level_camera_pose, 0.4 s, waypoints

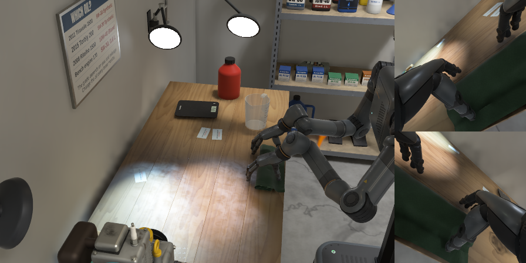R 302 1100 1578, -1 100 -1, -98 -1 20, 96, tips 17 -13 122, 29 106 124, 6 107 125, -18 107 121. L 266 1099 1406, -3 100 0, 98 3 -20, 96, tips 17 13 122, 29 -105 124, 6 -107 125, -18 -107 121. Base. Camera 1126, 0 53 85, 100 1 0
R575775644499600499402499520096t500500500i500500500m500500500r500500500 L566775602497600500598503480096t500500500i500500500m500500500r500500500 B500500500

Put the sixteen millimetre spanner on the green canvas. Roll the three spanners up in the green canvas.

R575776644t500505501i500499501m500499500r500498500 L566776602t500499501i500501501m500502500r500502500
